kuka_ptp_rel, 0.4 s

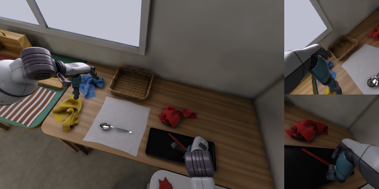R joints 54 50 -27 109 29 -80 50, 734 -378 40, 0 0 -100, 95 -32 0, 13, tips 24 34 133, 26 81 135, 8 54 92. L joints 76 45 -36 121 43 -97 46, 712 215 226, 0 0 -100, -100 0 0, 119, tips 22 14 152, 30 -130 154, 6 -130 154. Torso joints 410. Base. Camera 440 -192 777, 54 22 -81, 46 -89 7

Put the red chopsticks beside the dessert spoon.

R: PTP_REL {A1 -0.21, A2 -0.09, A3 -0.07, A4 -0.17, A5 -0.21, A6 0.30, A7 0.03}
R: GRIP(12.8)
